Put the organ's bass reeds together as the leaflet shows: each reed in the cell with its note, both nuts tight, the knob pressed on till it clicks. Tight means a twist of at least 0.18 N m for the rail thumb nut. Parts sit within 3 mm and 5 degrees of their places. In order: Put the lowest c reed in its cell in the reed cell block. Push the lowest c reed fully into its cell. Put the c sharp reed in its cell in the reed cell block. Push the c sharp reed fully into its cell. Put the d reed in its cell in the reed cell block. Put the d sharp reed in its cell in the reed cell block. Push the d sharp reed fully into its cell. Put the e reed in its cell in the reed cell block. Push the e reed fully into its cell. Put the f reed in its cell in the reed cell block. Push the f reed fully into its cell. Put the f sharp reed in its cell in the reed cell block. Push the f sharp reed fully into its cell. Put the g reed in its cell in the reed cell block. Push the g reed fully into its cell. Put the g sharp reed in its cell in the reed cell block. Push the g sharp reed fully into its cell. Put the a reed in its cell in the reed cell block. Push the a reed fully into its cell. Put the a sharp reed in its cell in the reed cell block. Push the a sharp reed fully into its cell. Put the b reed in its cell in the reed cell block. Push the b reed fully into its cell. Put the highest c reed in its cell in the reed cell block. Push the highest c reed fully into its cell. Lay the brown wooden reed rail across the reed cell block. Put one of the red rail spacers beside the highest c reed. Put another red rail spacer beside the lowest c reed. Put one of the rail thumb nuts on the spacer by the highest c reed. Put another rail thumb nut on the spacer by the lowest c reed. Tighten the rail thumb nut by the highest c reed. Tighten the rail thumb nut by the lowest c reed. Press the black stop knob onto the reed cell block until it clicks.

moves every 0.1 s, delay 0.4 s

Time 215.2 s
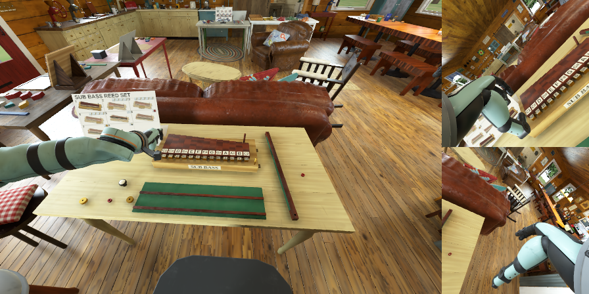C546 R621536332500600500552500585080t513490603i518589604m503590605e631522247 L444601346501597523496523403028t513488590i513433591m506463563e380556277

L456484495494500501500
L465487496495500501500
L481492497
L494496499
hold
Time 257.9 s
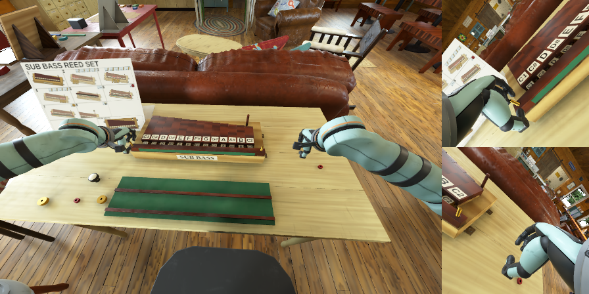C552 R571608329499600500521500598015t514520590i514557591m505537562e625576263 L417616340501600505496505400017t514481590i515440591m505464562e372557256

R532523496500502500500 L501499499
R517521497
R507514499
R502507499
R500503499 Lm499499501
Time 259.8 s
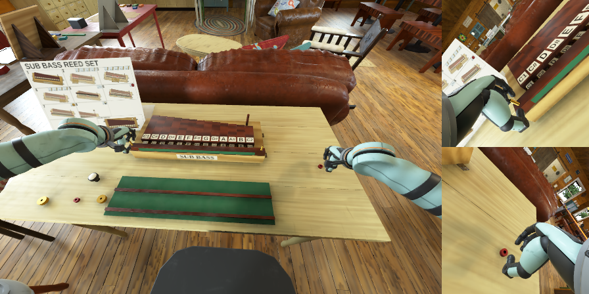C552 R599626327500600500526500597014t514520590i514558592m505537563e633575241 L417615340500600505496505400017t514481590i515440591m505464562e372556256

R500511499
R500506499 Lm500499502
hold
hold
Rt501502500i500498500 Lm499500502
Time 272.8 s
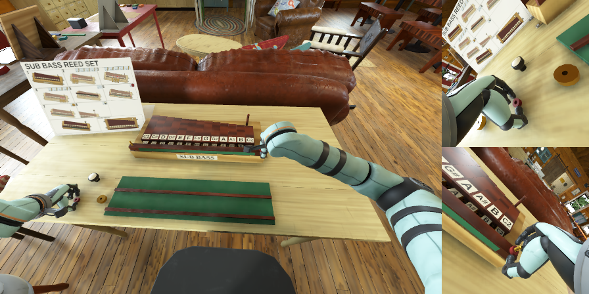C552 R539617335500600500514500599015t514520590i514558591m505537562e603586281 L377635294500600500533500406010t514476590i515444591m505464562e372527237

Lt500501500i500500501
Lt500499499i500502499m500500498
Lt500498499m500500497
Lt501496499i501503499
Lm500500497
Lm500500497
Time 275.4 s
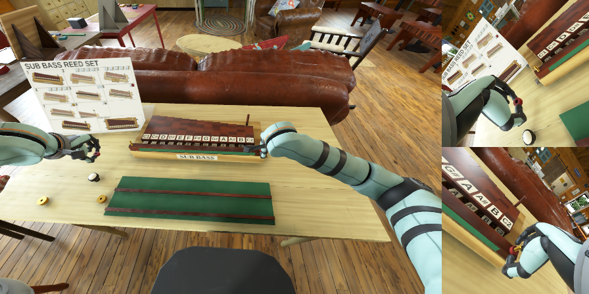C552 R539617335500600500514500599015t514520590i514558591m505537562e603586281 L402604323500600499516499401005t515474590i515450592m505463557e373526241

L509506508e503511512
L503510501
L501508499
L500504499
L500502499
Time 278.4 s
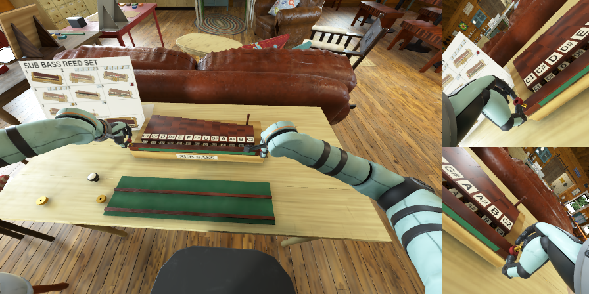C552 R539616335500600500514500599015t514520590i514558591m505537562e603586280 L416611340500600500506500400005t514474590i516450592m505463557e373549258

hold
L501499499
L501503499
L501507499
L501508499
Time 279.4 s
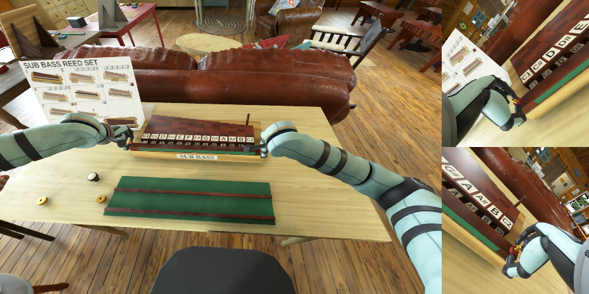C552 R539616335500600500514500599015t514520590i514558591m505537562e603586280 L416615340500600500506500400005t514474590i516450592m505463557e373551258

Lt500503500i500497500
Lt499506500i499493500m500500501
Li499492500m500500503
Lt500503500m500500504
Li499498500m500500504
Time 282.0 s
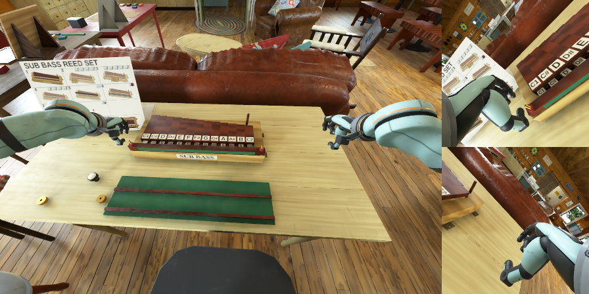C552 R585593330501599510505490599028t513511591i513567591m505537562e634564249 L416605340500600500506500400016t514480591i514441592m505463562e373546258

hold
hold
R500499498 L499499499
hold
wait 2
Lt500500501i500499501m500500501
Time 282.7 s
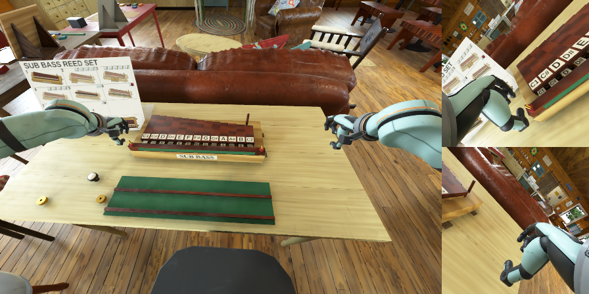C552 R586593330500599510505490599028t513511591i513567591m505537562e634563248 L416605340500600500506500400016t514480591i514441592m505463562e373546258

Lt500504507i500493508m499499510
Lt500515513i501481513m499488530
Lt501524512i504475511m499469540
Lt499525506i506479504m501451532
Li502489499m501462514
Li503496499m501475502
Lt499503499m501489499
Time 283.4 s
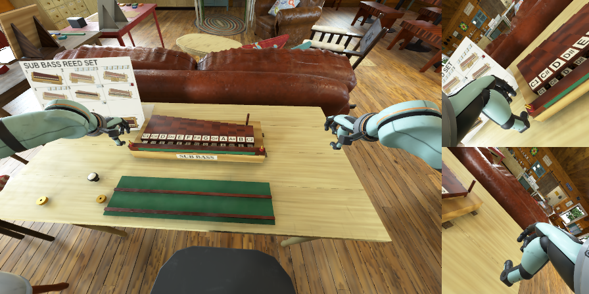C552 R586593330501599510505490599028t513511591i513567591m505537562e634563248 L416605340500600500506500400033t514489601i514427603m504460582e373546257

hold
hold
Lm500499500
L497498492t500490501i500506501m500506500
L493498479500501500500t500485501i500511501m500511500
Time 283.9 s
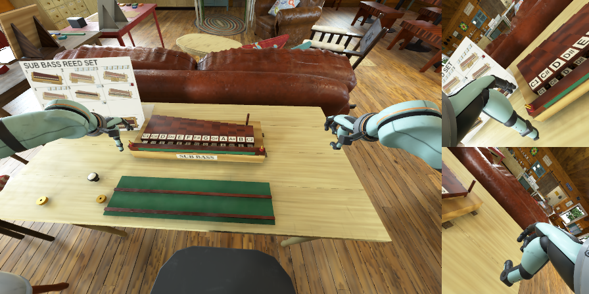C552 R586593330501599510505490599028t513511591i513567591m505537562e634563248 L416605340500600500506500400081t513510603i520411604m505412605e373546257

L489498466t500485501i500512501m500512500
L486499457t500488500i500511500m500512500
L484499452t500495500i500511500m500512500
R500499499 L484500451499501500500t500494500i500504500m500505500
L484504452i500504500m500505500
L484510453i500500499m500501500
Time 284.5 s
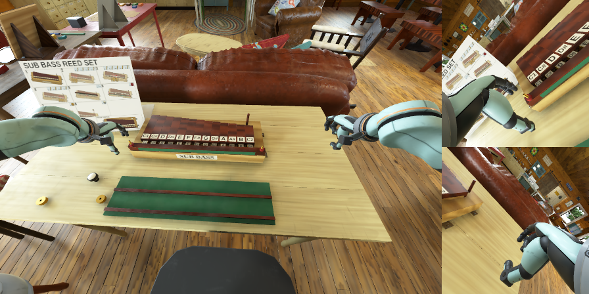C552 R586593330500599510505490599028t513511591i513567591m505537562e635563248 L413605332500600501505501400064t513498605i520421606m506420605e372539250

L485517456t500494500i500503500m500503500
L487525460t499500500i501500500m500501500
L490526470499501500500t500496499i500503500m500503499
L495522483t500502500i500501500m500501500
L498515493
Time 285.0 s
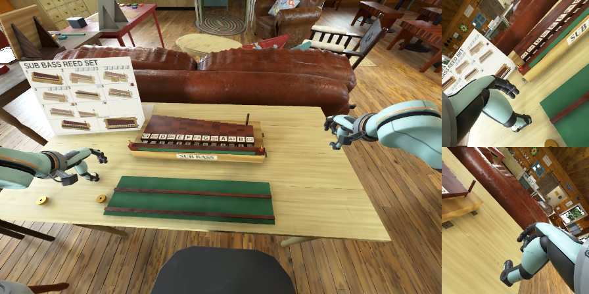C552 R585593330500599510505490599028t513511591i513567591m505537562e634563248 L405607306500600501504501400046t513489605i520431605m506431605e378514235

L500508498
L500503499
hold
hold
hold
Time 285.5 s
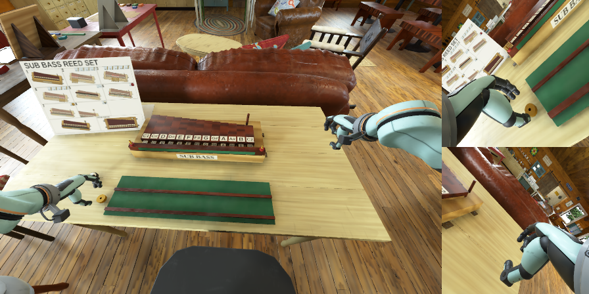C552 R586593330501599510505490599028t513511591i513567591m505537562e635563248 L401620293500600500503500400042t513488604i520432605m506433605e376517232

hold
L499508500
L498517501
L498520500
L499518499
L500510499
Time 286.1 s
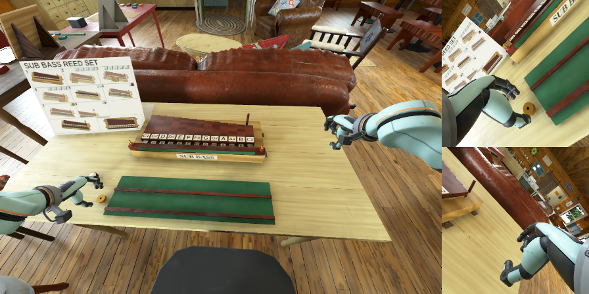C552 R585593330501599510505490599028t513511591i513567591m505537562e634563248 L401621293500600500503500400043t513489605i520432605m506433605e376518233

L500502499
hold
Lt500497500i500503500m500503500
Lt500495500i500505500m500505500
Li500505500m500505500
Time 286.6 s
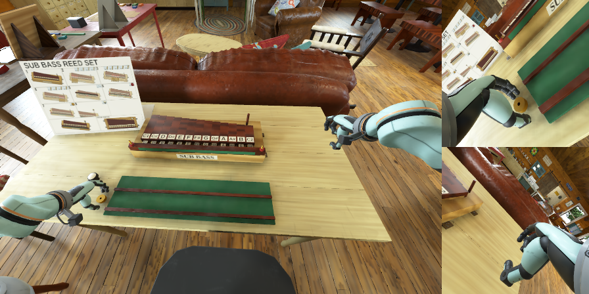C552 R585593330501599510505490599028t513511591i513567591m505537562e635563248 L400630294500600500503500400043t513489605i520432605m506433605e373526237

Lt500496500i500505500m500505500
Lt500496500i500505500m500505500
Lt500496500i500505500m500505500
Lt500496500i500505500m500505500
Lt500495500i500505500m500505500
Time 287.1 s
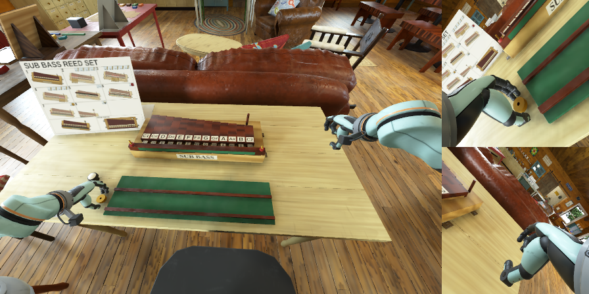C552 R585593330501599510505490599028t513511591i513567591m505537562e634563248 L400630294500600500503500400036t513485605i520436605m506437605e373526237

Lt500495500i500505500m500505500
Lt499500500m500506500
Lt500494499i499503499m500503499
Lt501487496i499505498m499504497
Lt502481494i499507497m499506496
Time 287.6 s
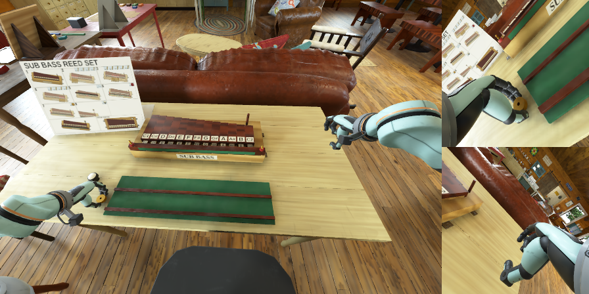C552 R585593330501599510505490599028t513511591i513567591m505537562e634563248 L400630294500600500503500400024t513480605i520444605m506444605e373526237

Li499507498
Lt501484495i499509497m500508497
Li499510498
hold
L500497499
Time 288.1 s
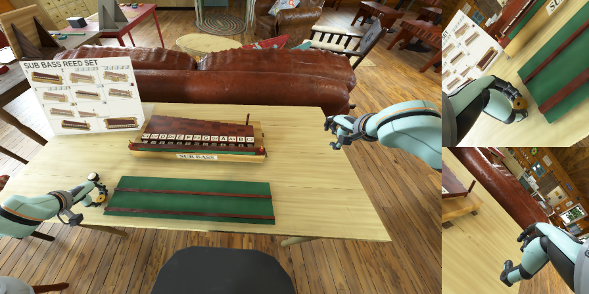C552 R585593330501599510505490599028t513511591i513567591m505537562e634563248 L400630294500600500503500400020t513478604i520445605m505446605e373526237

L500488499
L502478500
L510471506
L520468514
L531474522501501500500
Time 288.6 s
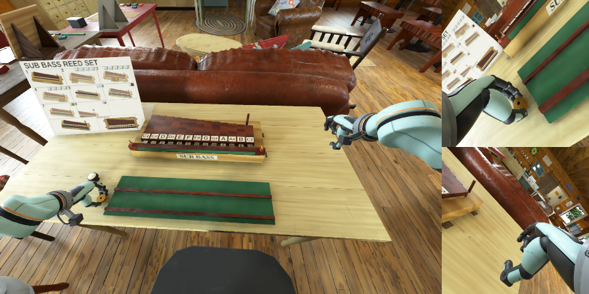C552 R585593330501599510505490599028t513511591i513567591m505537562e634563248 L400630294500600500503500400019t513477604i521445606m505446605e373526237

L538482527
L540486529500501500500
L541486529500502500500
L542485529
L542485528500501499500e504533543
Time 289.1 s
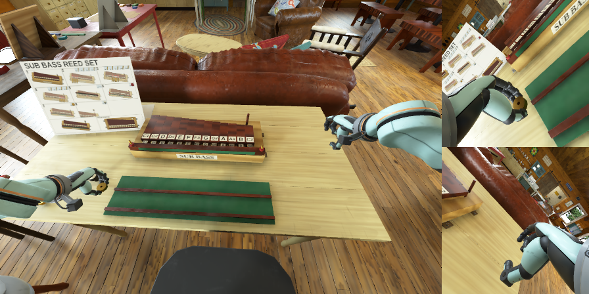C552 R585593331501599510505490599028t513511591i513567591m505537562e634563249 L408616300500600500503500400019t513477604i521445606m505446605e374521236

Re498504501 L542486527500501499500
L543486526501502500500
L546488523501502500500t503484496i498510497m500507498
L548488519501502500500
L549490513
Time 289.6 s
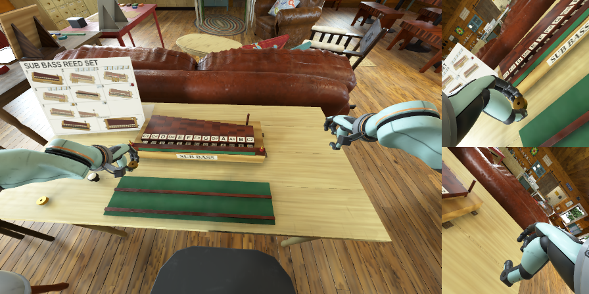C552 R585594331501599510505490599028t513511591i513567591m505537562e634564248 L431610317500600499500499400019t512477604i521445606m505446605e373540254

L550491509500502500500
L551492505
L552493502501502499500
L552494501501502499500
L552494501501502500500
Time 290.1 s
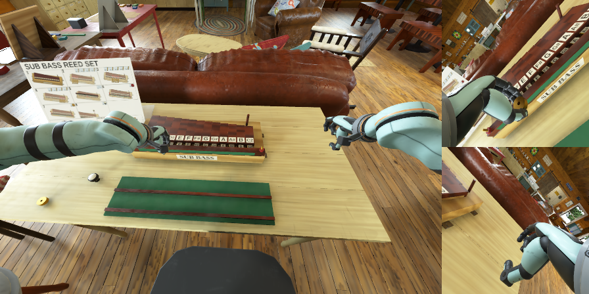C552 R585594330501599510505490599028t513511591i513567591m505537562e634565248 L456604329500600500497500400019t513478604i521445606m506446605e385553280

L552494501501503500500
L552494500
L551493500500502499500
L551493501500503499500
L551494501
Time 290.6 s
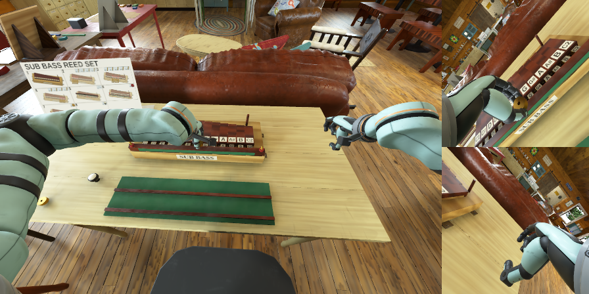C552 R585594330501599510505490599028t513511591i513567591m505537562e634565248 L482601332499600500494500400019t514478604i521445606m506446605e409557300

L550494501501502499500
L550494501501502499500
L548494501500502499500
L537497500500502499500
L524502500
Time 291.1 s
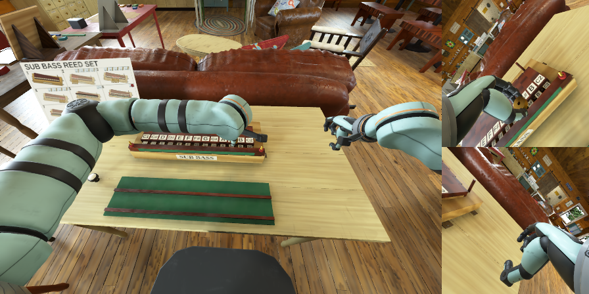C552 R585594330501599510505490599028t513511591i513567591m505537562e634564248 L515598333499600500489499401019t514478604i521445606m506446605e437556308

L511507500501501498500
L502511500
L499509500
L498505500
hold
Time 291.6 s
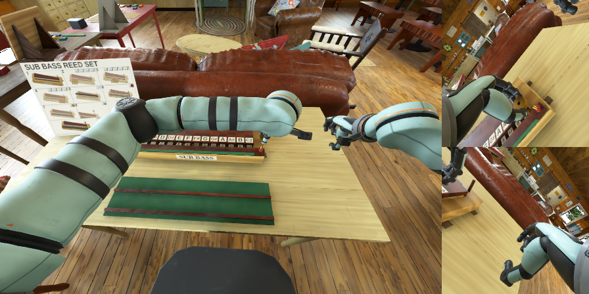C552 R585594330500599510505490599028t513511591i513567591m505537562e633565248 L537598334498600499486499401019t514478605i521445606m506446605e459555307

L499499499
hold
hold
hold
hold
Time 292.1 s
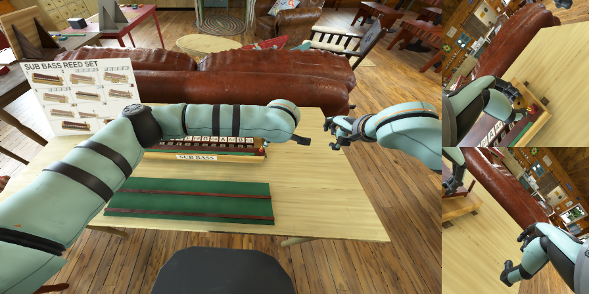C552 R585594330500599510505490599028t513511591i513567591m505537562e634564248 L539602334500600500485500401019t514478605i521445606m506446605e460558307

L498498499
hold
L498498499
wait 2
L498503498
L497507497
L498507497
L498505499
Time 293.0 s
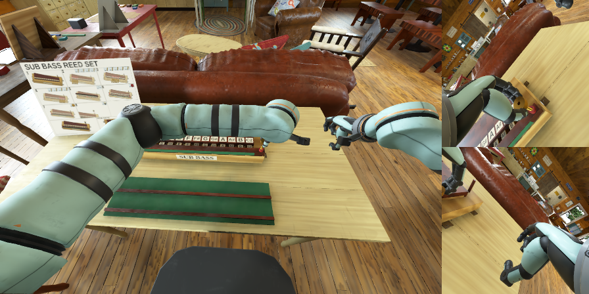C552 R585594330500599510505490599028t513511591i513567591m505537562e634564248 L538602334500600500485500401019t514478605i521445606m506446605e459558307

L498504500
L498503501
L498501502
L498499501
L498499499
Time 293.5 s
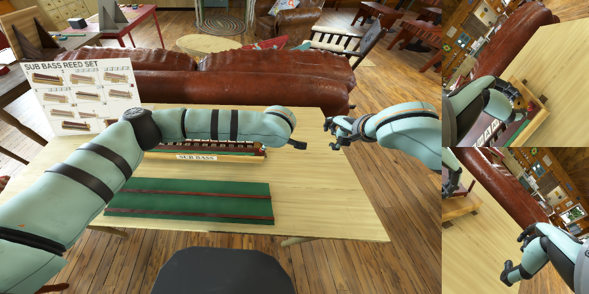C552 R585594330500599510505490599028t513511591i513567591m505537562e634565248 L538606334500600500485500401019t514478605i521445606m506446605e459560307

L498499497
L499499496
L501499497t500484495i498511496
L501499498
L500499500
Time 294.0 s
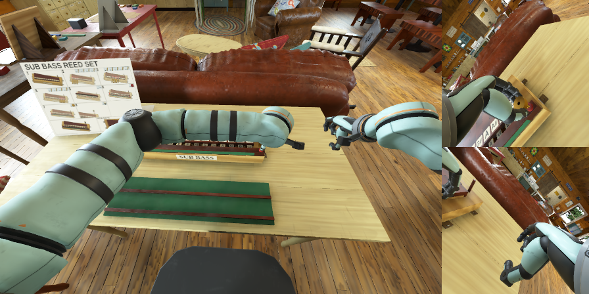C552 R585594330500599510505490599028t513511591i513567591m505537562e633565248 L537607335500600500485500401019t514478605i521445606m506447605e458561307

L499500500
R499498499 L497500500
L497500499
L499500498
L499500498
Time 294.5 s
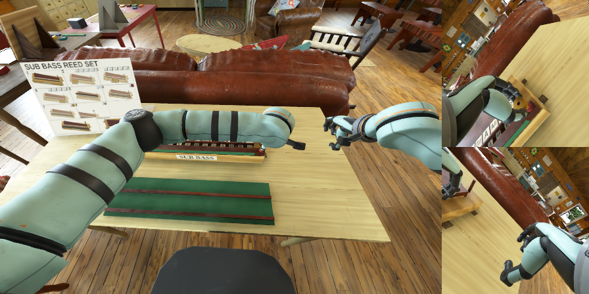C552 R585594330500599510505490599028t513511591i513567591m505537562e634564248 L538607335500600500485500401019t512478604i520446605m506446605e459561306

Lt503484496
hold
hold
L499500499
L499502498
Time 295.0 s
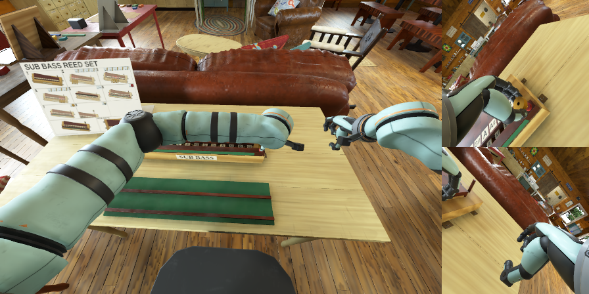C552 R585594330500599510505490599028t513511591i513567591m505537562e633564248 L537608335500600500485500401019t512478604i521445605m506446605e459562306

L499503498
L499503498500504500500
L499501498500522500500
L499500498500542500500
L498500497500551500500
